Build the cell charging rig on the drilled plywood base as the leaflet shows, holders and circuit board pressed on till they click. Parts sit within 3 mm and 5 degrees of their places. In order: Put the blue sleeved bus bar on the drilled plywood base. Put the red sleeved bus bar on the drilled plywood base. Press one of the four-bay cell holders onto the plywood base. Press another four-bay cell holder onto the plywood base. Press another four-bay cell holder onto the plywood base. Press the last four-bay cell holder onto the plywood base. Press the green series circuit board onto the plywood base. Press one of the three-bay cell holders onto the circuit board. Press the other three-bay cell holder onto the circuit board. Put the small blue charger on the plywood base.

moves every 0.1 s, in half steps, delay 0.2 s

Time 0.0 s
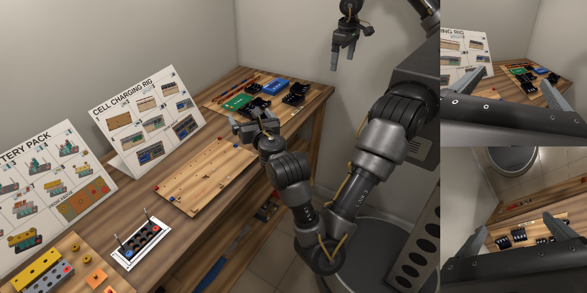C539 R600625515500600500430500429110e645554557 L508627444476507597597505523110e547673352

hold
R500496500 L500496500
R500488500e500488500 L500488500e500488500
R500476500e500474500 L500474500e502476500
R502464500e500462502 L502462500e502462500
R502452500e500456500 L502452500e498454500
R502442500e504448498 L500444500e492446497
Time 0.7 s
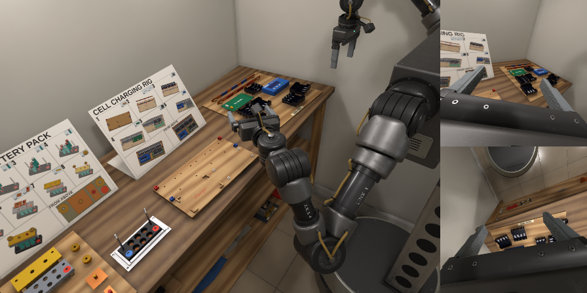C539 R600622515500600500430500429110e645552557 L508623444476507597597505523110e546670352

R500446500e502450498 L500446500e494448498
R500450500e502452498 L500450500e496450498
R500458500e500456500 L500456500e500456500
R500456500e500456500 L500456500e500456500
R500456500e500456500 L502456500e500456500
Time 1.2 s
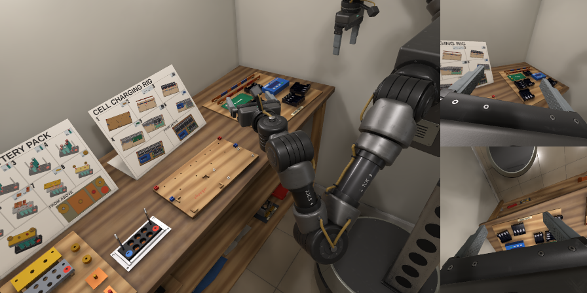C539 R600609515500600500430500429110e645540557 L508610444476507597597505523110e545658352

R500456500e500458500 L502456500e502458500
R500458500e500458500 L500456500e500458500
R500460500e500458502 L500460500e502460502
R500458500e500456500 L500458502e500456502
R502458500e500456502 L500458502e502458502
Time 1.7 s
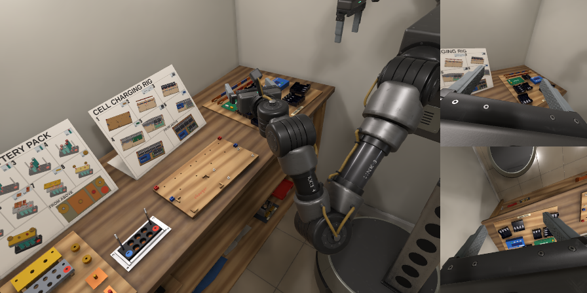C539 R600598515500600500430500429110e645529557 L508599444476507597597505524110e545647352

R502454500e500456500 L500454500e500454500
R500454500e500456500 L502454500e500456500
R500456500e500456500 L502454500e500456500
R500462500e498458502 L500460500e504460502
R500470502e496466504 L500470500e510468503
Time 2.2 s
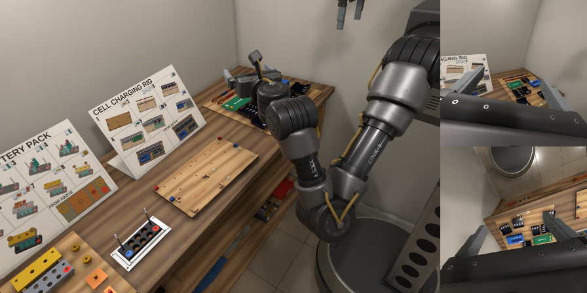C539 R600587515500600500430500429110e645518557 L508588444476507597597505523110e545636352

R500484502e496480504 L500486500e508484501
hold
hold
R500498500
hold
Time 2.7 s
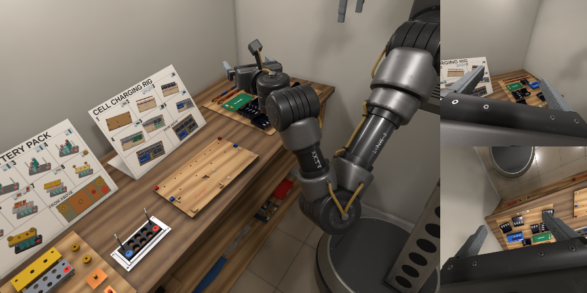C539 R600582515500600500430500429110e645511557 L508583444476507597597505523110e547630352

hold
B499500501
B493500509
B482500522
B469499537
R507494485 L509494485 B458498550
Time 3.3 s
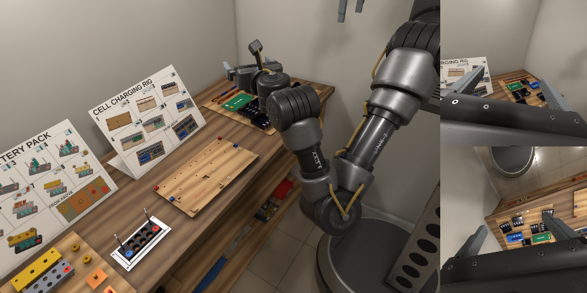C539 R600582514500600500430500428110e645511556 L508584443475507597597505524110e548629351

B449497561
L509496489 B443497566
L504498498 B439496570
B437496573
R502500504 B439496571
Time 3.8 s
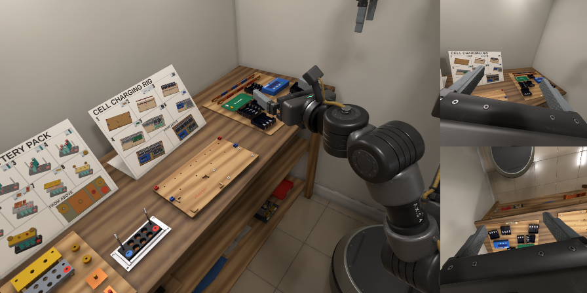C539 R604582485500600500445500416110e640511537 L528583398457507590590505542110e585629316

B443496567
B451497558
B459498546
L493502511 B469499534
R493504511 B481499521
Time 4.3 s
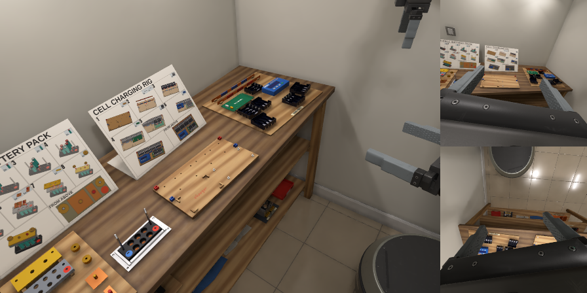C539 R619581451500600500469500405110e639511510 L568583347435507576576505564110e643629283

L493502509 B494499508
R492502507 L488502507 B505500503
R492502505 B515500505
B523500509
L496502500 B532500512
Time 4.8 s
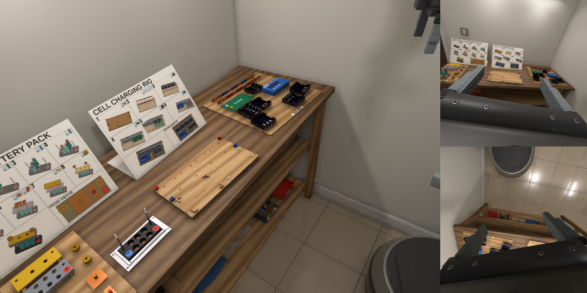C539 R624582444500600500475500403110e640511503 L580583336430507571572505569110e659629277

B539500515
B546500517
B553501519
B559501520
B563501520
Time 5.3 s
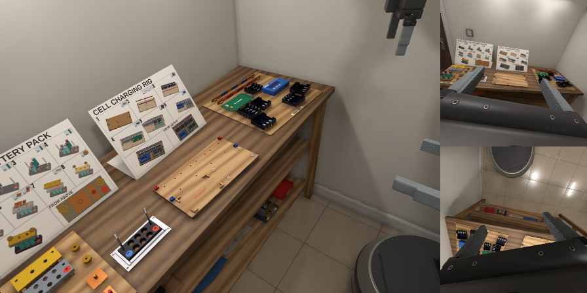C539 R601582445500600500480500402110e611511505 L563583335427507568568505573110e643629280

B566501520
B568501522
B570501522
R500500498 B570502523
L500500498 B569502523
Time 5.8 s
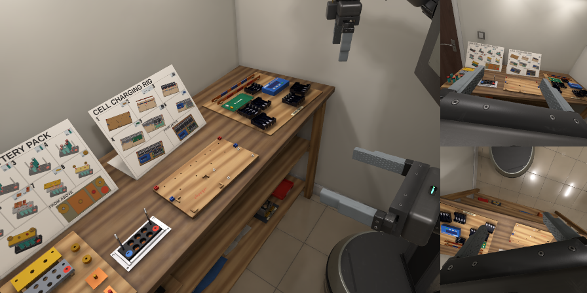C539 R567582444500600500487500401110e578511505 L537583332423507563563505577110e623629282

B567501521
B564501518
B560501519
L502498502 B554501518
B548501515
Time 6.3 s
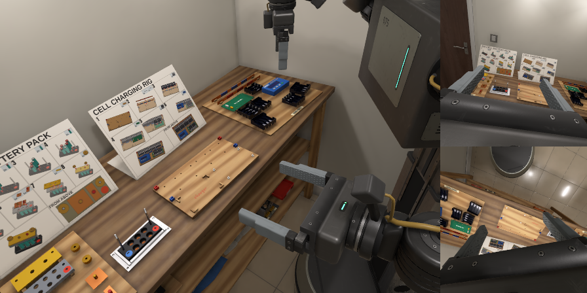C539 R528582439500600500495500400110e534511501 L507583325418507556557505582110e597629283

B541501513
B532501510
R506498502 B525500507
B517500503
B508500502
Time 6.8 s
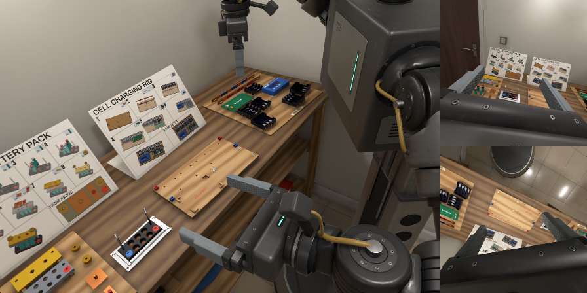C539 R502582434500600500501500400110e505511496 L487584319415507552552505585110e580629282

hold
hold
hold
hold
hold
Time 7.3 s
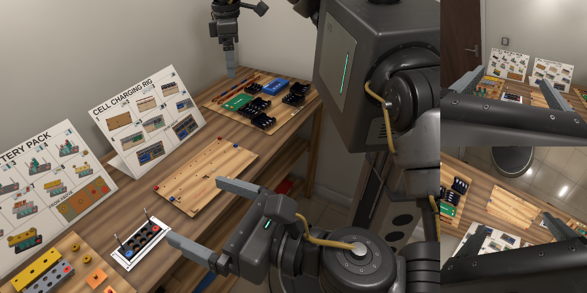C539 R499582434500600500502500400110e500511495 L485583319414507551551505586110e577629282

hold
hold
hold
hold
hold
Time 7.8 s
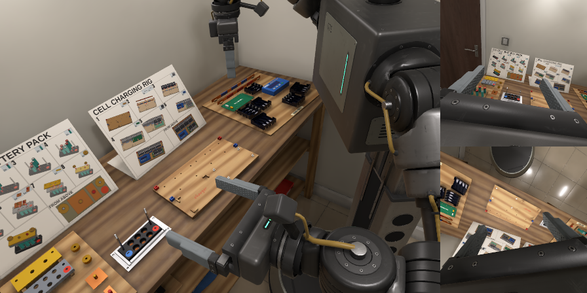C539 R498582434500600500502500400110e500511495 L484583319414507551551505586110e577629282

R499506512500508500460e507494514
R500514528500516498460e514490529
R501520544500524498460e519486547
R502526556500526498460e526484556
R501532570500530496460e533484566
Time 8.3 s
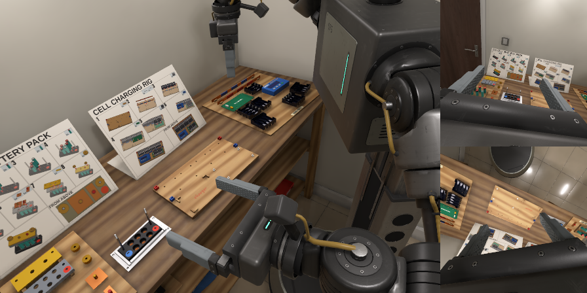C539 R498583436500600500496500400092e501510498 L484583318414507551551505586110e577629282

R499540580498534496460e531496576
R500542588498538496467e522516585
R500544592498538496500e514536589
R500546594500538496500e514544589
R500546592500536496500e518546587
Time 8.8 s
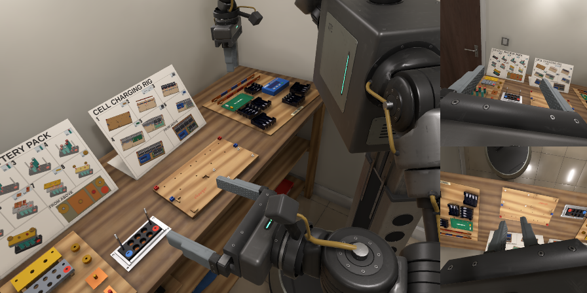C539 R498593456503600499466500406015e508511520 L484583318414507551551505586110e577629282

R500546592500536496500e526544584
R500546592498538498500e542532581
R500548594498538498500e548532581
R500546594498536498500
R500548594498536498500
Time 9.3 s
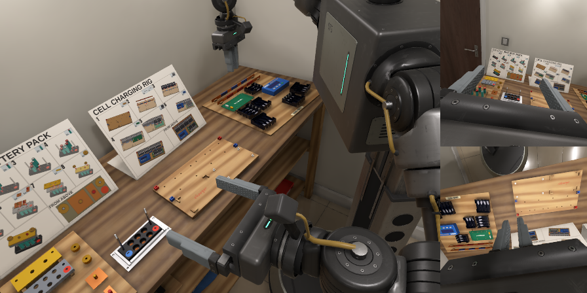C539 R498604477505600496440500420015e513519537 L484583319414507551551505586110e577629282

R500548594498536498500
R498548594498536498500
R498548594498536498500
R500548594498536498500e562554556
R500546594498538498500
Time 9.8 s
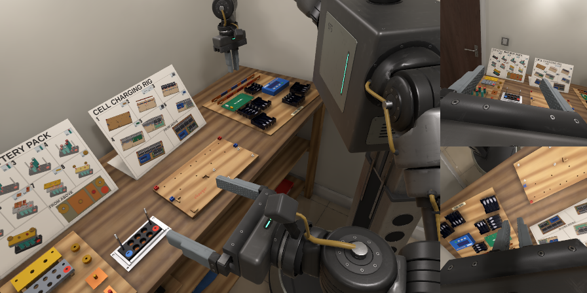C539 R498617503505599491416499445015e529537560 L484583319414507551551505586110e577629282

R498546592498536500500
R498548594498536498500
R496548594498536500500
R497548596498536500500
R498548594498536500500
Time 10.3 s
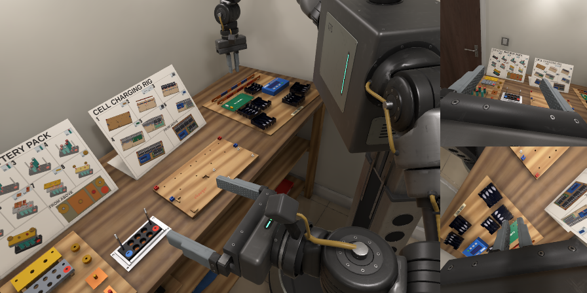C539 R498628524504599487404500471015e542548570 L484583319414507551551505586110e577629282

R497548596498536500500
R496548594498536500500
R494550595498536500500
R496550594498536500500
R495550597498536502500
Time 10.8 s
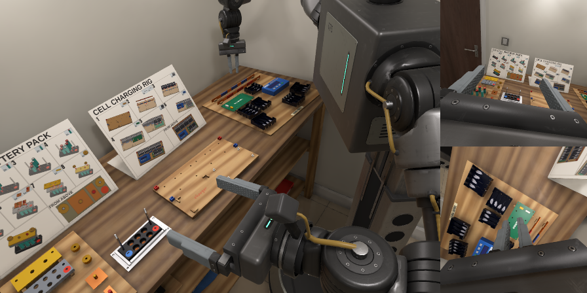C539 R497640548500599483400500502015e554560575 L484583319414507551551505586110e577629282

R495548597500536502500
R494550595500536502500
R494550595498536502500
R492550593498536502500e486520497 Le500500500
R492548589498534504500
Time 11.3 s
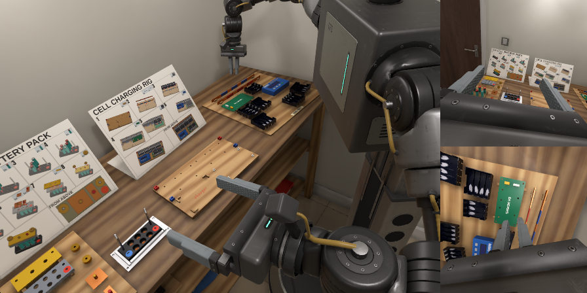C539 R497653572495598482406501533015e558565576 L484583319414507551551505586110e577629282

R493546579498530504500
R492540565500524504500
R494534553500520502500
R493528539500516502500
R494526530500512502500
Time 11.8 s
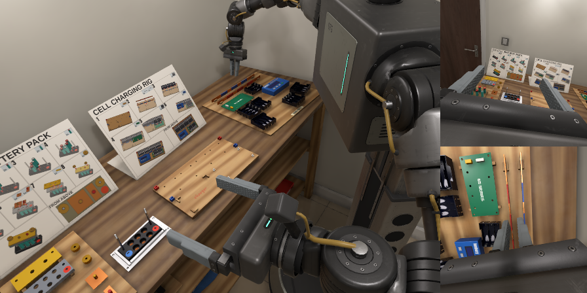C539 R496666594488598482419501559015e550570575 L484583319414507551551505586110e577629282

R495524520500508502500
R499520514500506500500
R499512508500504500500
hold
hold
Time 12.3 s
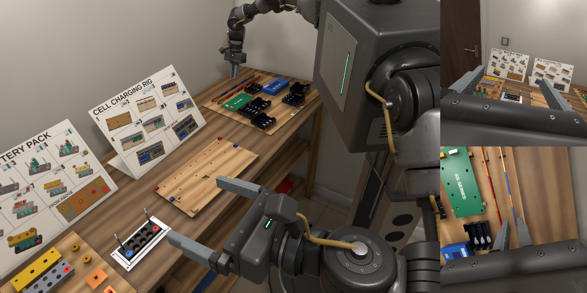C539 R495672600486597483424500566015e546573573 L484583319414507551551505586110e577629282

hold
hold
R500514496
R500530494
R497540492500502500500
R495542490
